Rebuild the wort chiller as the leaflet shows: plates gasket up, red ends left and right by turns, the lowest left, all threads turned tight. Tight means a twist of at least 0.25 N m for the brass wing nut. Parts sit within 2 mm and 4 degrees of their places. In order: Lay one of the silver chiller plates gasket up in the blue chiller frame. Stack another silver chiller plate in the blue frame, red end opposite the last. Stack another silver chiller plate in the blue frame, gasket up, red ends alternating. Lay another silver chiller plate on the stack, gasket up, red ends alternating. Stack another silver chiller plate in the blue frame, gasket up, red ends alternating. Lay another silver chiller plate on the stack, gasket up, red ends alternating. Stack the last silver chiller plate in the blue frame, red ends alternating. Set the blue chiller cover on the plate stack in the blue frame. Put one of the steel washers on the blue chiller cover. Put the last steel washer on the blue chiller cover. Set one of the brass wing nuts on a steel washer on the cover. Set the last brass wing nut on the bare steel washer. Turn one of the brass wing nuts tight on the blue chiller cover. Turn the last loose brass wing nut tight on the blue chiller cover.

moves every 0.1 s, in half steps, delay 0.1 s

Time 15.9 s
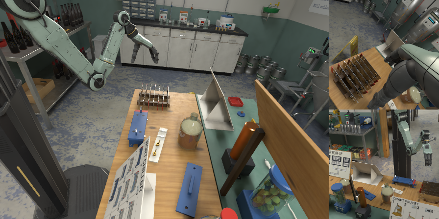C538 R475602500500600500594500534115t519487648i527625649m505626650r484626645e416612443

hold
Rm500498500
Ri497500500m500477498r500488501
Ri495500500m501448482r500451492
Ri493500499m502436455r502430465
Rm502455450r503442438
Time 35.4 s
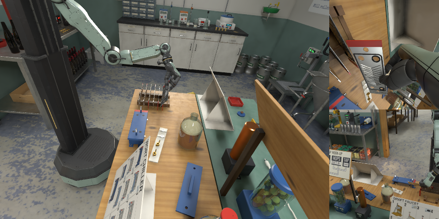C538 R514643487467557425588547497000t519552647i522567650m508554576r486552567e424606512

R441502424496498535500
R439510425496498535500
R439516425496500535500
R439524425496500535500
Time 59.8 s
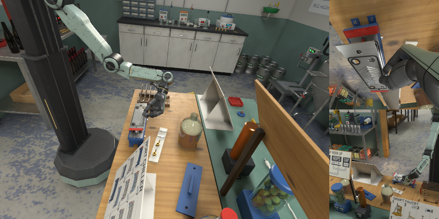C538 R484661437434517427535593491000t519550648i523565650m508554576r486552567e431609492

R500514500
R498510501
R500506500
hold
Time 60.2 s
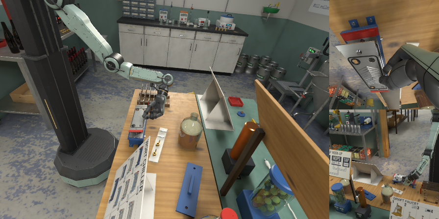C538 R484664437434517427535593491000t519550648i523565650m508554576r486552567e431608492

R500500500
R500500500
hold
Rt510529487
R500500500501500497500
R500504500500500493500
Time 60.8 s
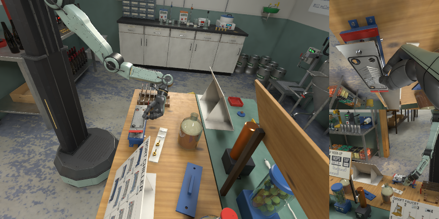C538 R484664437434518427536593491000t519550648i523565650m508554576r486552567e431608492

R498508501500500488500
R496510500499500487500t508522491i504476489
R497510499500500486500t503508498i501492497
R497510499500500486500t500499500i501500500
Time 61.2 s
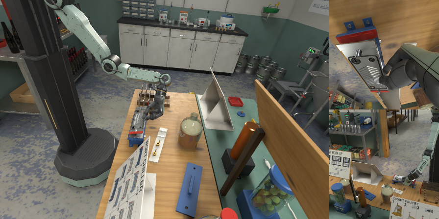C538 R484666437437525427545589491000t519549648i522565650m508554576r486552567e426612493

R500508500500500488500i500501500
R500506500499500494500
Rt501500499i500500499
Rt500498500i500502500
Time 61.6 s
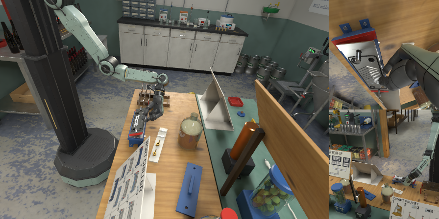C538 R484668437438528427550586491000t519547648i522567650m508554576r486552567e423614493

Rt501494500i500505500m500499503r500499503
Rt501493501i499506500m500499505r500499506
Rm500497507r500499506
Ri498502500m500500508r500499507
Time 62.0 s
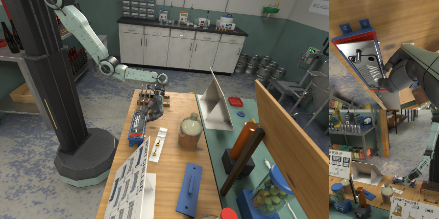C538 R484668437438528427550586491002t519541648i522573650m508553580r487551572e423614493

Rr500499506
Rm500501505r500498505
R503500501
R508500502i500498500m500500503
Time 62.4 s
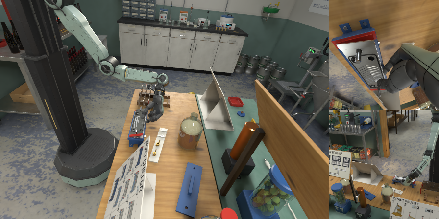C538 R484668437438528427550586491004t520540649i521575650m508552588r487548579e423614493

R515498505
R520496506i500498499
R525494510501498497500i500498499
R526492519500498493500i500499500
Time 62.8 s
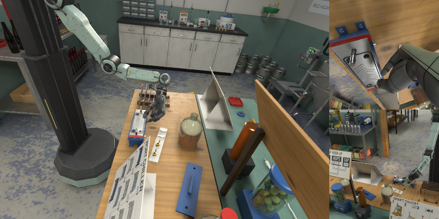C538 R488667438438528427550586491003t520540649i521573650m508552589r487548579e426612493

R520486532499500484500
R511482548500500477500
R498482558498498471500
R489480566499498468500
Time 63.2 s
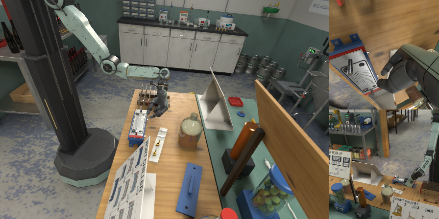C538 R492664446443536426562578491003t520540649i521572650m508552590r487548579e424614496

R483480572499500468500
R480482574498500466500
R476486579499500465500
R473486581500500467500
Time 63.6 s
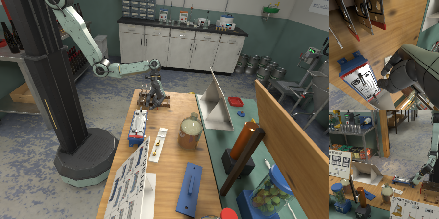C538 R488660465458552425583555492003t520540649i521572650m508552590r487548579e404625504

R469488583500500467500
R467492584499502465500
R466496585499502465500
R464500586500500467500
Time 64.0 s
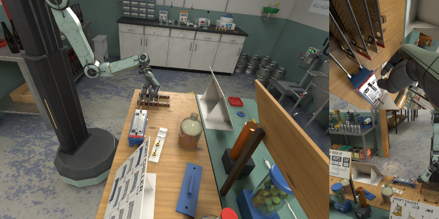C538 R482659484474561426595531492003t520540649i521572650m508552590r487548579e388630508

R462504587500500467500
R464506586502502466500
R465512583502500466500
R466516582500500467500
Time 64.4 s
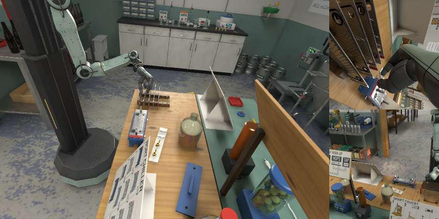C538 R475660503491567426600505492003t520540649i521572650m508552590r487548579e374632507

R468520577500500467500
R473522571502500468500
R481518552500500477500
R488514533500500486500
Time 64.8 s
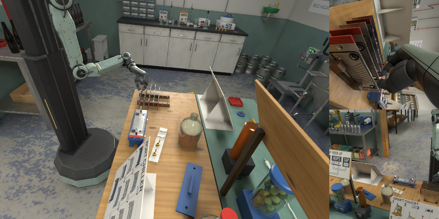C538 R470663517506567426598483493003t520540649i521572650m508552590r487548579e369632505

R493508516500500493500
hold
hold
R500504500
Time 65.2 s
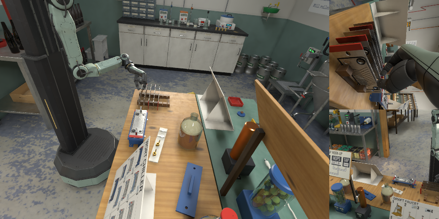C538 R469665520509567426597478493003t520540649i521572650m508552590r487548579e368632505

R500510500
R500516500
R499522498
R499524498
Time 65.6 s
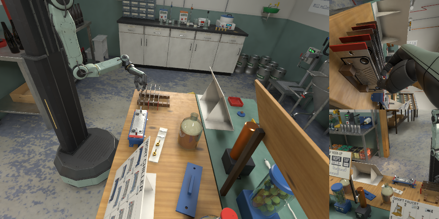C538 R469667520509567426597478493003t520540649i521572650m508552590r487548579e368632505

R500524500t500502500i500498500
R500516500t500505500i501495500
R500510500t500505500i501495500
R500506500t500505500i501495500
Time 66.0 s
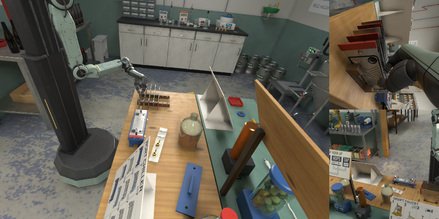C538 R469672520509567426597478493000t520544649i522568650m508552590r487548579e368632505

Rt500505500i501495500
Rt499505500i500495500
Rt500505498i500494498
Rt502517493i503482492m500500497r500501498
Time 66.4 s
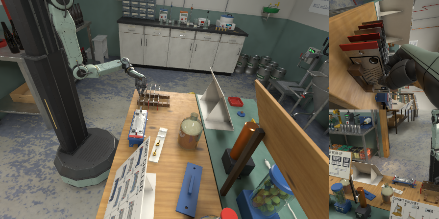C538 R469672520509567426597478493000t519547649i522566651m508552590r487548579e368632505

R500494500t504528487i506472486m500499496r500500496
R500488500500502500500t504531485i506470484
R500476500t504531486i506470485m500500496r500500497
R499462498m500500496r500500497
